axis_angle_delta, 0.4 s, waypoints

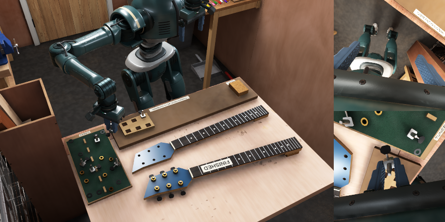R 332 -552 1061, 0 -1 -100, -95 -30 0, 19. L 284 -52 1245, 0 0 -100, 0 -100 0, 110. Base. Camera 1083 -1002 2036, -49 49 -72, 71 71 0

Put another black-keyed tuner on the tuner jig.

right position: 2.7 9.3 0.0; rotation: 0.01 0.00 1.00 40.8; gripper: 1.3
left position: 0.0 0.0 0.0
base: 0.0 0.0 0.0
